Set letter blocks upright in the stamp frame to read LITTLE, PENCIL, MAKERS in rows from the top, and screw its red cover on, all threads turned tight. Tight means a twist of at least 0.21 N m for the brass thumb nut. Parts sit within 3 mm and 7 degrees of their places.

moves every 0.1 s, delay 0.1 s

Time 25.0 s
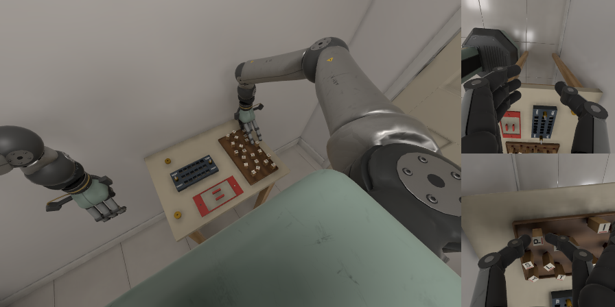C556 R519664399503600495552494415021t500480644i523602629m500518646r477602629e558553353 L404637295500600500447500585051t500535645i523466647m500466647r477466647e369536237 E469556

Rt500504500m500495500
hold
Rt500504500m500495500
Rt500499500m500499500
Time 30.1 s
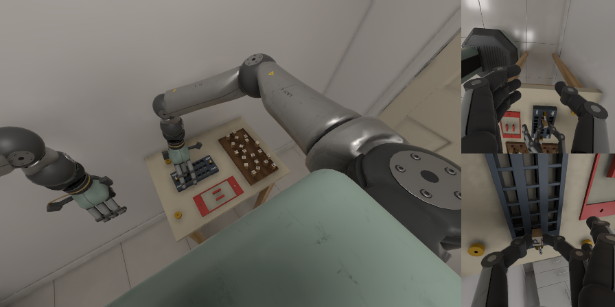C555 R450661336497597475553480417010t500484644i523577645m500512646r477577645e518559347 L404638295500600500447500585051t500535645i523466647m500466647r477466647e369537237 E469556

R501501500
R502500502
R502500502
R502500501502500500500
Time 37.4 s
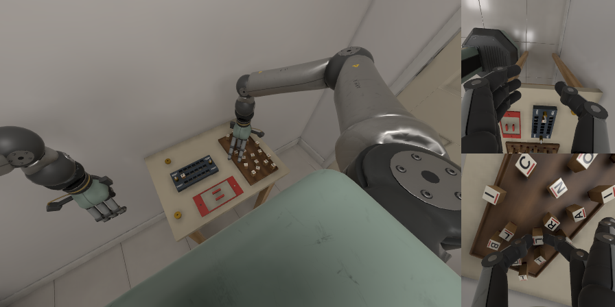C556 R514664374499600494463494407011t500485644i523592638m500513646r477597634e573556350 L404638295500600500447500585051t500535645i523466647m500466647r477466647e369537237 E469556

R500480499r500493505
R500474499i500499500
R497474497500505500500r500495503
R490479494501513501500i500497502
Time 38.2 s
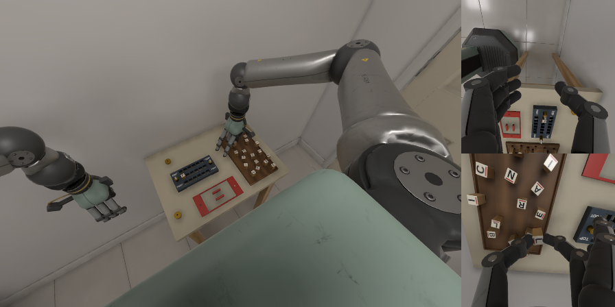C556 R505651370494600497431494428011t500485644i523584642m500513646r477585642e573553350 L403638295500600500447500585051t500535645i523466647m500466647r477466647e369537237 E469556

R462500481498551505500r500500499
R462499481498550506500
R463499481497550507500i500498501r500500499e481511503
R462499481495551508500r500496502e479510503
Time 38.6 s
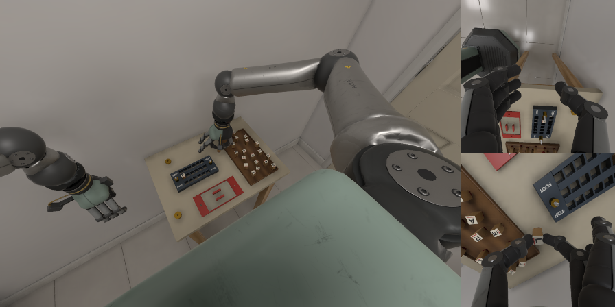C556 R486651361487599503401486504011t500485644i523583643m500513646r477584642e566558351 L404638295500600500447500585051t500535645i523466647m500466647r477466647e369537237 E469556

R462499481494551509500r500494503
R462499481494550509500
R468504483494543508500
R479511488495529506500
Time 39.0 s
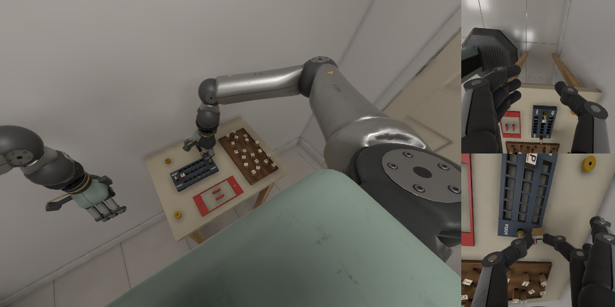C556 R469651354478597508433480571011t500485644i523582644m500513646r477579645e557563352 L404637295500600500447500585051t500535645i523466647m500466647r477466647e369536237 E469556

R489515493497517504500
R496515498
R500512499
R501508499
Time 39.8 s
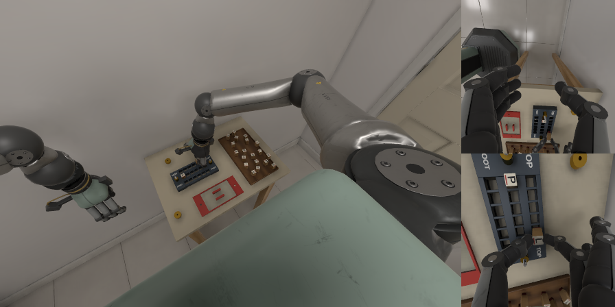C556 R464659351476597509450480584011t500485644i523582644m500513646r477578645e553570351 L404637295500600500447500585051t500535645i523466647m500466647r477466647e369536237 E469556

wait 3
R501499500
hold
hold
R501499499
hold
R501500499500501500500
R500504499500501501500
R499508499499501501500
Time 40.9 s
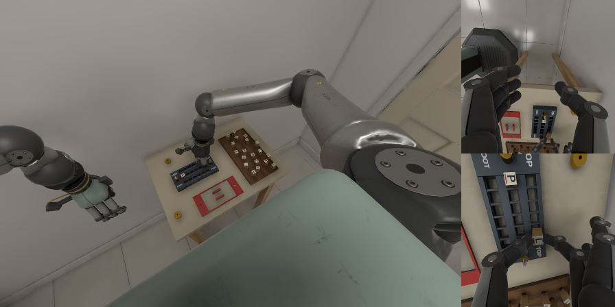C556 R465659352476597509451480585011t500485644i523582644m500513646r477578645e553570351 L404637295500600500447500585051t500535645i523466647m500466647r477466647e369536237 E469556

R499507499e497502499
R500504499e498499500
R502501499
R503500498
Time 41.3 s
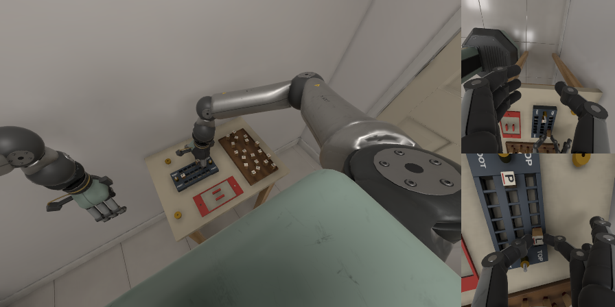C556 R464663352475597508451480585011t500485644i523582644m500513646r477578645e553572351 L404638295500600500447500585051t500535645i523466647m500466647r477466647e369537237 E469556

R503500499
hold
R499501499498500494500
R497501500496499487500
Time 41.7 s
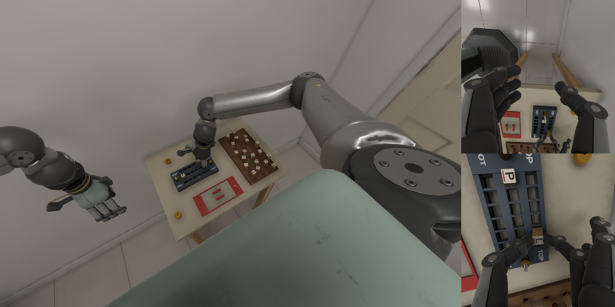C556 R465663352475597508452480585011t500485644i523582644m500513646r477578645e553572351 L404638295500600500447500585051t500535645i523466647m500466647r477466647e369537237 E469556

R495500501496499486500
R495500501497500488500
R498500500499500493500
R500500499500500497500
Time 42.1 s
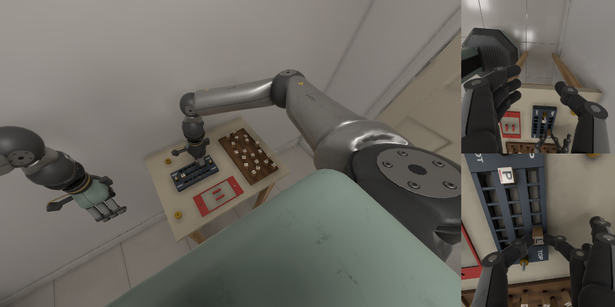C556 R464663352491600503449493586010t500485644i523582644m500513646r477578645e539570350 L404638295500600500447500585051t500535645i523466647m500466647r477466647e369537237 E469556

R501503499
R500504499
R500502499501500499500
R500500499
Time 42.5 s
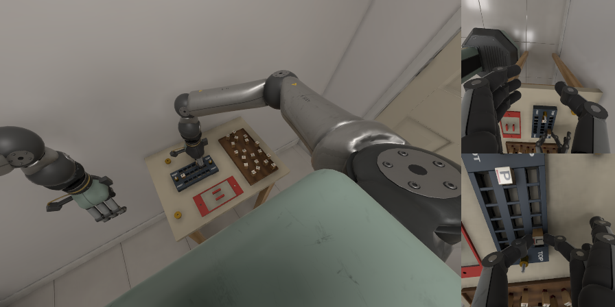C555 R463665352496600503449495586010t500485644i523582644m500513646r477578645e535570350 L404638295500600500447500585051t500535645i523466647m500466647r477466647e369537237 E469556

R500499499500500500500
hold
Rt500508497m500487495
Rt500503499m500495498
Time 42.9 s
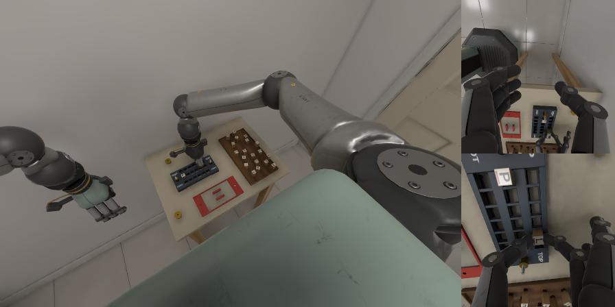C555 R463665352497600503449496586010t500485644i523582644m500513646r477578645e535570350 L404638295500600500447500585051t500535645i523466647m500466647r477466647e369537237 E469556

Rt500499500m500501500
hold
Rt500499500
Rt500499500m500500499
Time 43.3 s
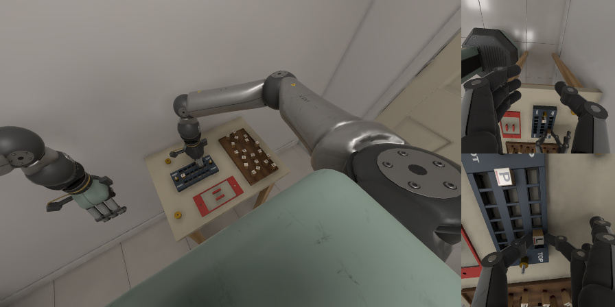C556 R463665352496600503449496586014t500484644i523582644m500515646r477578645e535570350 L404638295500600500447500585051t500535645i523466647m500466647r477466647e369537237 E469556

Rt500498500m500501500
Rm500502500
R501497499m500501500
R501489499t500499500i500509495m500502500r500510495e499487503
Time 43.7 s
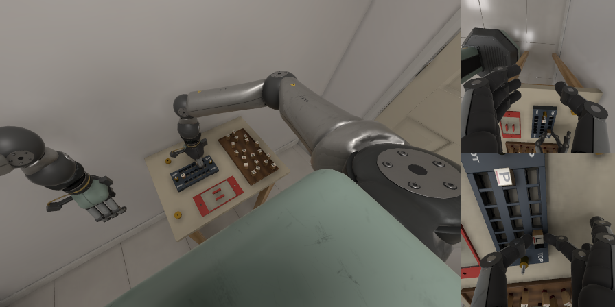C556 R463665352496600503449496586016t500482644i523582644m500516646r477578645e535571350 L404638295500600500447500585051t500535645i523466647m500466647r477466647e369537237 E469556

R502479501t500498500i500512492r500516491e500478505
R508476508500496500500i500515490r500516491e507479505
R517479517500491500500i500513490r500513491e514479505
R529489530500484500500r500510492e524479505
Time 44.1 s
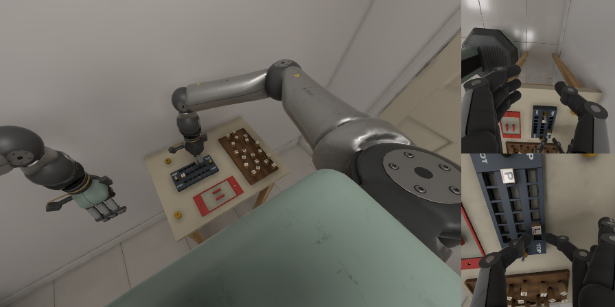C555 R465658354496600503447495584020t500481644i523593637m500518646r477592638e537563352 L404638295500600500447500585051t500535645i523466647m500466647r477466647e369537237 E469556

R539496540500479500500i500504496e528483505
R544499545500477499500i500504496r500504496e531488502
R544499546500477500500t500500501i500503498r500502498e527490501
R543499546501476500500i500502498
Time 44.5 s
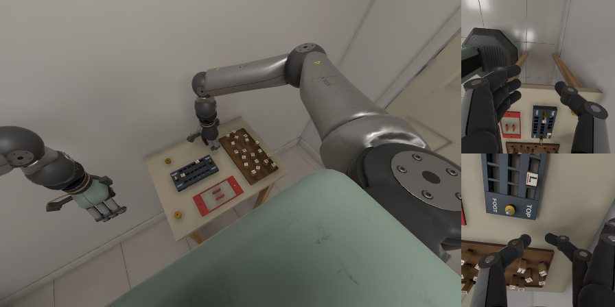C556 R479655369496600502425495566020t500480644i523598633m500518646r477601630e549555353 L404638295500600500447500585051t500535645i523466647m500466647r477466647e369537237 E469556

R540501542501477500500i500504496
R531505532501483500500i500503497
R519509519500489500500
R510508509
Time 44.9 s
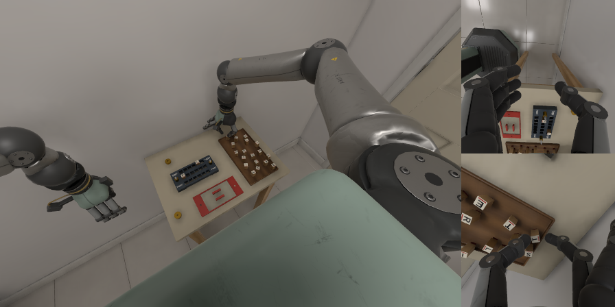C556 R495656388494600501408494540021t500480645i523601630m500518646r477602629e558553353 L404638295500600500447500585051t500535645i523466647m500466647r477466647e369537237 E469556

R502505502
hold
hold
hold
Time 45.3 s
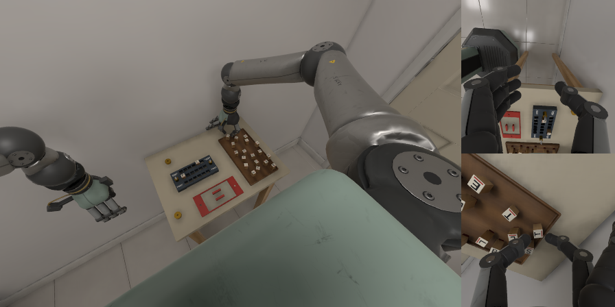C556 R498659390494600500407495535021t500480645i523602629m500518646r477602629e557555353 L404638295500600500447500585051t500535645i523466647m500466647r477466647e369537237 E469556

hold
R500506499
R500512499
R500512499
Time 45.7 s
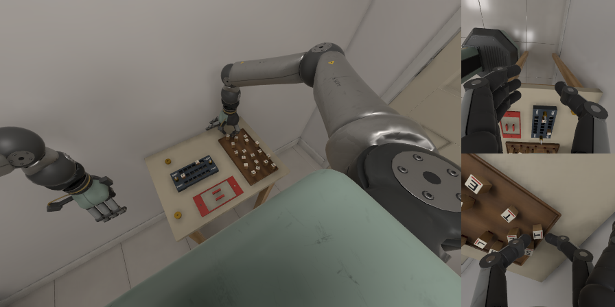C556 R498661390494600500407495535020t500480645i523602629m500518646r477602629e557555353 L404638295500600500447500585051t500535645i523466647m500466647r477466647e369537237 E469556

R500507499
R500502499
hold
hold
Rt500503500m500499501
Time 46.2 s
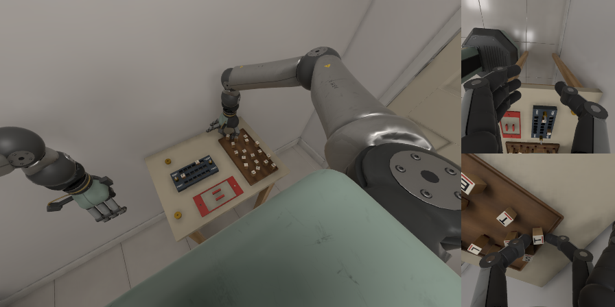C556 R498664390494600500407495535020t500480645i523602629m500518646r477602629e556558353 L404638295500600500447500585051t500535645i523466647m500466647r477466647e369537237 E469556

Rt500506500m500496501
hold
Rt500506500m500494500
Rt500502499m500498499
Rt500505497i500498502m500490496r500499501
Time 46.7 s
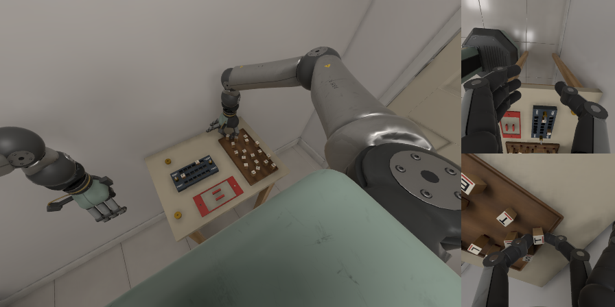C556 R498664390494600500407495535013t500485646i523602629m500516648r477602629e556558353 L404638295500600500447500585051t500535645i523466647m500466647r477466647e369537237 E469556

Rt500510495i500495504m500483492r500495504
Rt500513494i500494505m500479490r500494505
R500498499i500494505m500481491r500494505
R500492499i500494505r500494505
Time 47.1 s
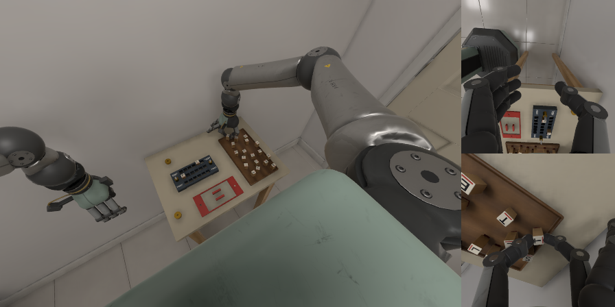C556 R498664390494600500407495535010t500486644i523598633m500514646r477598633e556558353 L404638295500600500447500585051t500535645i523466647m500466647r477466647e369537237 E469556

R500485499t500512495i500493505m500481492r500493505
R500477499i500493505r500493504
R500473498500498499500i500493504r500493504
R495476494500491499500i500493504r500493504e495485501
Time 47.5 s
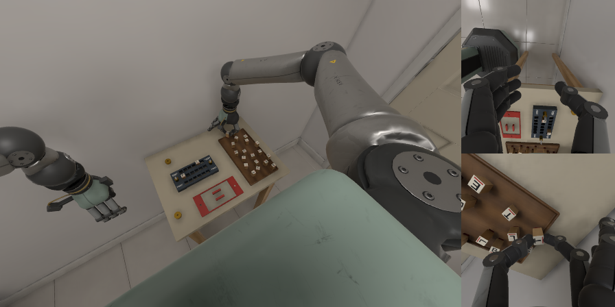C556 R497657390494600500406494535010t500486644i523590639m500514646r477589639e558555353 L404638295500600500447500585051t500535645i523466647m500466647r477466647e369537237 E469556

R489483488499482500500i500493504r500493504e491487501
R481491480498468500500i500493504r500493504e483490502
R474497475498457500500r500493503
R470499471497452501500
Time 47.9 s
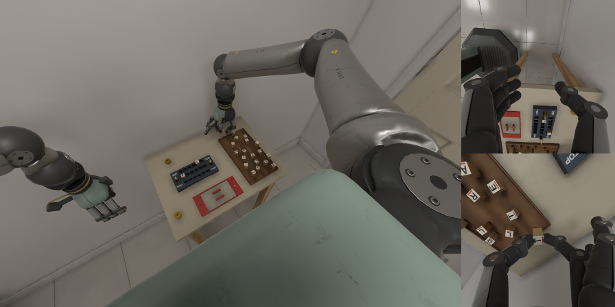C556 R491651384495600497400495499010t500486644i523582644m500514646r477581643e555549353 L404638295500600500447500585051t500535645i523466647m500466647r477466647e369537237 E469556

R470499471497452502500
R471499470497452503500
R471500470496451504500e467492498
R471499471496452505500
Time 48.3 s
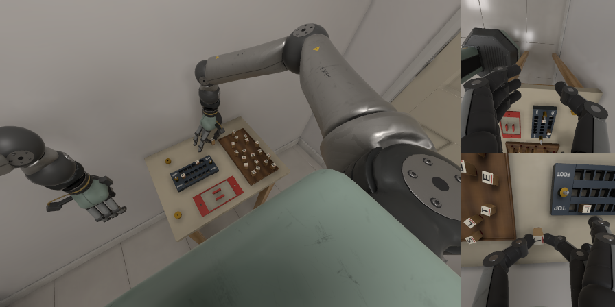C556 R478651372497599489426490433010t500486644i523580645m500514646r477577645e544546353 L404638295500600500447500585051t500535645i523466647m500466647r477466647e369537237 E469556

R471499472497453506500
R471500471496452508500
R472499471496452508500
R472499471496453509500e467493491
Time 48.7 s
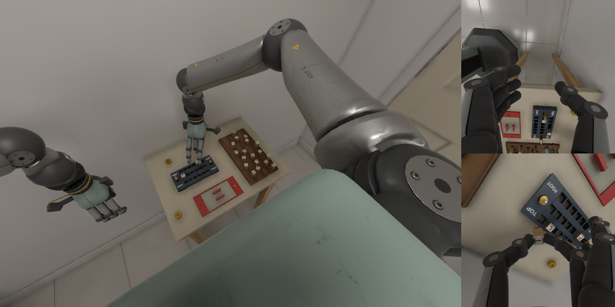C556 R466651359497598481490481402010t500486644i523580645m500514646r477577645e531544352 L404638295500600500447500585051t500535645i523466647m500466647r477466647e369537237 E469556

R473501473496455510500
R479507479497465508500
R488514487498479505500
R495516493499490503500
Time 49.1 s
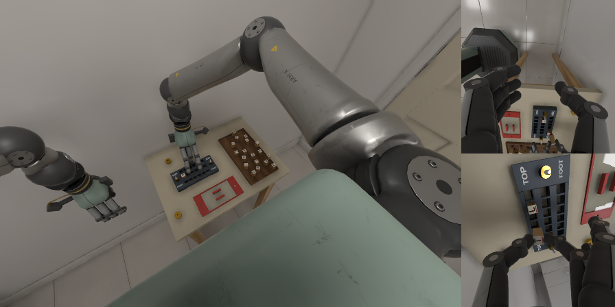C555 R455653350499597475547478415010t500486644i523580645m500514646r477577645e519542348 L404638295500600500447500585051t500535645i523466647m500466647r477466647e370537237 E469556

R500514497
R502509500e500515500
R502506500
hold
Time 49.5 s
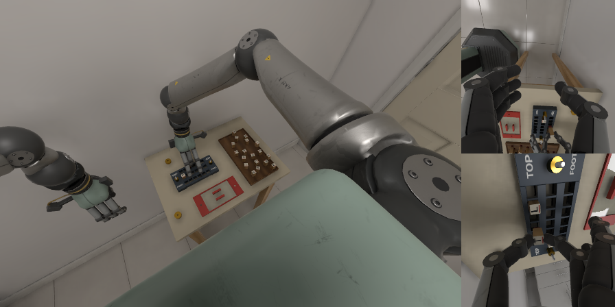C556 R454658348499597474553479418010t500486644i523580645m500514646r477577645e516546347 L404638295500600500447500585051t500535645i523466647m500466647r477466647e369537237 E469556

hold
hold
R500504499499500499500
R499509499498501498500
R500508498498501498500
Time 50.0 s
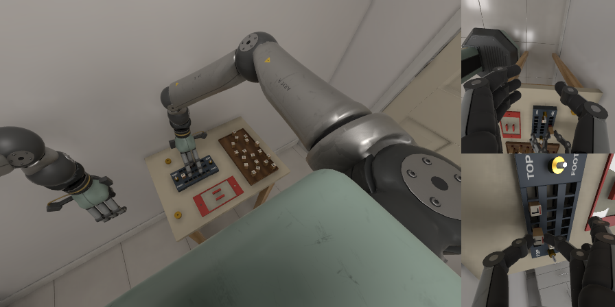C555 R454660349499596474552478418010t500486644i523580645m500514646r477577645e516548347 L404638295500600500447500585051t500535645i523466647m500466647r477466647e369537237 E469556

R501503498
R502501500
R502500502
R502500502
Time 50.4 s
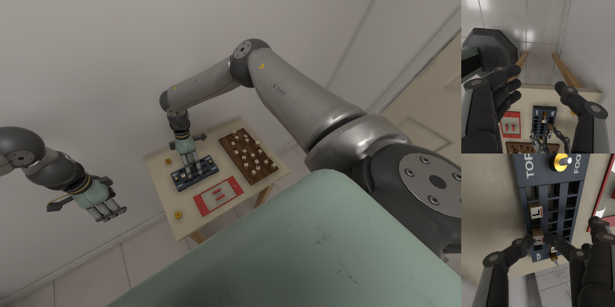C556 R454662348501596472551475418010t500486644i523580645m500514646r477577645e514551346 L404638295500600500447500585051t500535645i523466647m500466647r477466647e369537237 E469556

R501500500501500500500
R501500497507500499500
R500499494513500497500
R500499494514500497500
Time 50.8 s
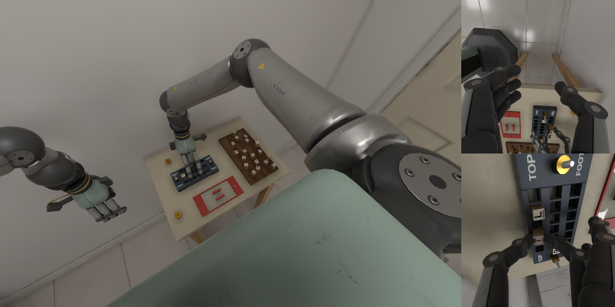C556 R454663349501597476551479417010t500486644i523580645m500514646r477577645e514550346 L404638295500600500447500585051t500535645i523466647m500466647r477466647e369537237 E469556

R500499494512499498500
R501500496507499499500
R501502498503500499500
R501504499
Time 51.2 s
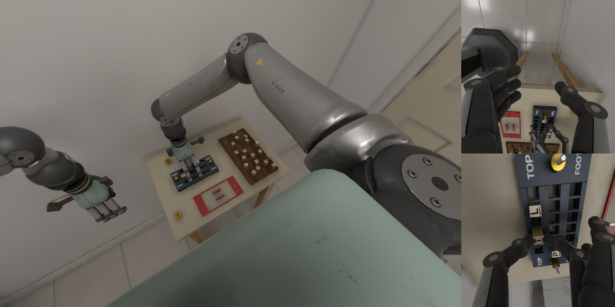C555 R454663347505600492551491415010t500486644i523580645m500514646r477577645e511547345 L404638295500600500447500585051t500535645i523466647m500466647r477466647e369537237 E469556

R501504499500500499500
R501502499
hold
hold
